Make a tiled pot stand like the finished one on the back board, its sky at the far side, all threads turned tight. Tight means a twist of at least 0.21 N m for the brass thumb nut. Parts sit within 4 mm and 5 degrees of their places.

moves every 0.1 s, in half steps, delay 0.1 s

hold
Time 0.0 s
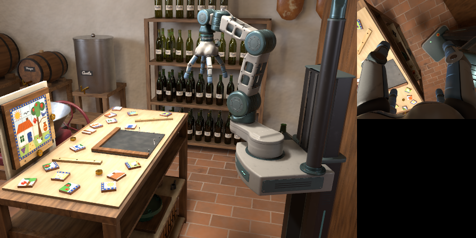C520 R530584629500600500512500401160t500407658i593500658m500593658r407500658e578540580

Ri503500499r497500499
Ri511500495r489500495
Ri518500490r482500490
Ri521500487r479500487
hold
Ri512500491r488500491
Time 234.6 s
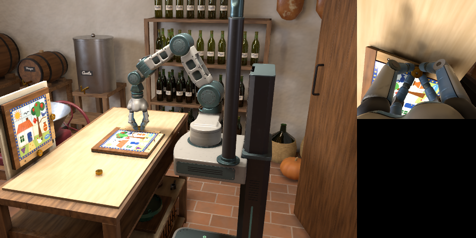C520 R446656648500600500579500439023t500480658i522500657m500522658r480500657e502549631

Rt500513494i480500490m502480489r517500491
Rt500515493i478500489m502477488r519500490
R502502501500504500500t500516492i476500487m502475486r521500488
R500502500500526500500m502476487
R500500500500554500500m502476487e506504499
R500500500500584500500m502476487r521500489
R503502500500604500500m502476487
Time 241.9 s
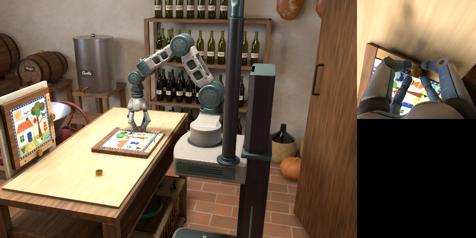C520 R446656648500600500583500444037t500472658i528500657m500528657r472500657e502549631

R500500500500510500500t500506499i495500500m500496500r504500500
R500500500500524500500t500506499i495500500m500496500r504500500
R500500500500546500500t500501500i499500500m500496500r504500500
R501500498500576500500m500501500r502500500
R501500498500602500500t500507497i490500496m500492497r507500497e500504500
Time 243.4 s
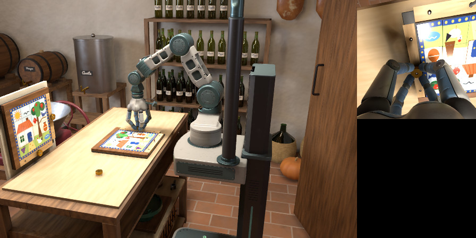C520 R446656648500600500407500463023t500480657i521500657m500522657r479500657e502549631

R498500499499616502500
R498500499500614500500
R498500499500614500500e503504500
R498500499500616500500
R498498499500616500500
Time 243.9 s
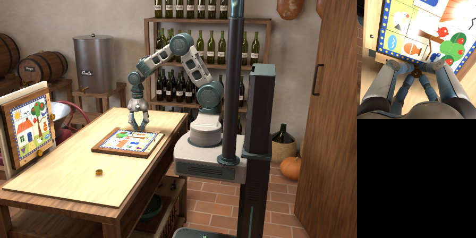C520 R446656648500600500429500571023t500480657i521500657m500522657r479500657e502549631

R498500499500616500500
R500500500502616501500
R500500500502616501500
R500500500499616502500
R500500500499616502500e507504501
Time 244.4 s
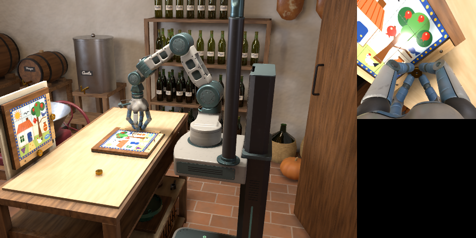C520 R446656648500600500528499596023t500480657i521500657m500522657r479500657e501548631

R500500500500616500500
R500500500500610500500
R500500500500588500500
R500500500500562500500
R500500500500534500500
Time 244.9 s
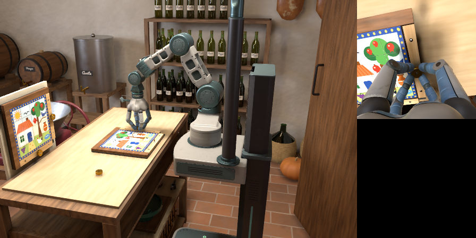C520 R446656648500600500595500530023t500480657i521500657m500522657r479500657e501548631

hold
hold
hold
R500500500500498500500t500508497i488500495m500489495r511500495
R500500500500492500500t500499500i501500500m500499500r499500500
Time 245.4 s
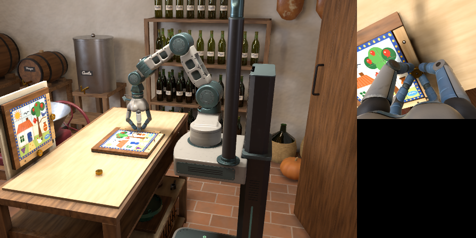C520 R446656648500600500599500515023t500480657i521500657m500522657r479500657e501548631

R500500500500474500500t500498500i502500500m500502500r498500500
R500500500500450500500t500496500i504500500m500504500r496500500
R500500500500422500500t500493500i506500500m500507500r494500500
R500500500500400500500
R500500500500390500500m500503500e502508501
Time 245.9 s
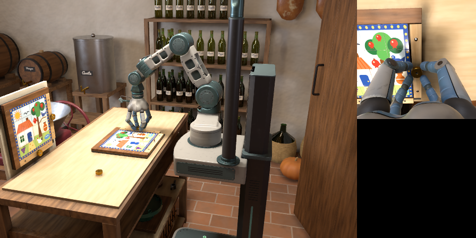C520 R446656648500600500582500557036t500473658i527500658m500527657r474500657e501548631

R500500500500386500500t500499500
R501500498500386500500
R498500499500386500500
R500500500500386500500
R502498501500388500500
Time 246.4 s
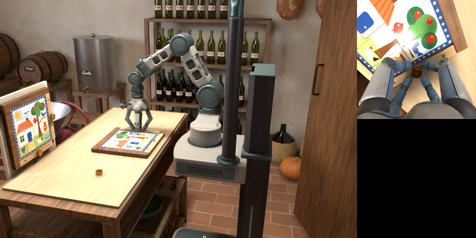C520 R446656648500600500492500600039t500471658i529500658m500529657r471500657e501548631

R500500500500388500500
R498500499500386500500e503504500
R500500500500386500500
R502500501500388500500
R500500500501388498500
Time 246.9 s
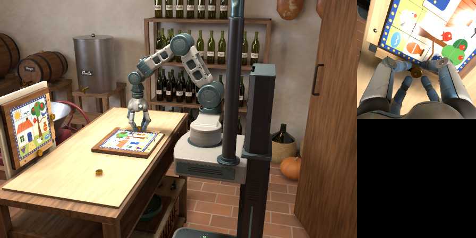C520 R446656648500600500410500543039t500471658i529500658m500529657r471500657e502549631

R498500499501386498500
R500500500500386500500e503504500
R500500500500388500500
R500500500500388500500
R498500499500386500500
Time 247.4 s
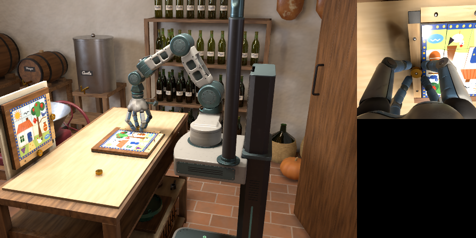C520 R446656648500600500417500444039t500471658i529500658m500529657r471500657e502549631

R500500500500386500500
R500500500502388501500
R500500500502388501500e507504498
R500500500500386500500
R502498501500386500500
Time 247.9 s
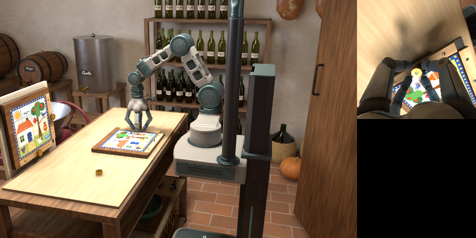C520 R446656648500600500497500400039t500471658i529500658m500529657r471500657e502549631

R498500499500392500500
R498500499500412500500
R500500500500438500500
R502500501500468500500
hold
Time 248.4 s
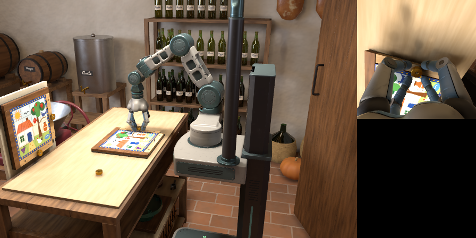C520 R446656648500600500576500435039t500471658i529500658m500529657r471500657e502549631

hold
R500500500502504501500t500505500i494500499m500495500r504500500
R500500500500506500500
R500500500500506500500t500505500i494500500m500495500r504500500
R500500500500508500500t500506500i495500500m500495500r504500500
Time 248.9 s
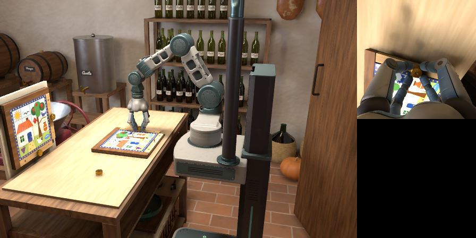C520 R446656648500600500575500434031t500475658i524500657m500525657r474500657e502549631

R500500500500524500500t500505500i495500500m500495500r504500500
R500500500500546500500t500501500i501500500m500495500r504500500
R500500500500576500500i501500499m500500499r502500500e503502500
R500500500500602500500t500508497i490500496m500491496r507500497
R500500500500614500500t500514494i480500491m500483491r515500492
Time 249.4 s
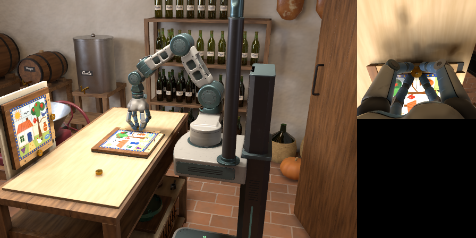C520 R446656648500600500540500408026t500477658i524500658m500523658r478500658e502549631

R498500499500616500500t500517491i475500487m500476487r522500488
R498500499500616500500i477500488m500477488e503506500
R498500499500616500500t500516492
R498498499500616500500r520500489
R498500499500614500500
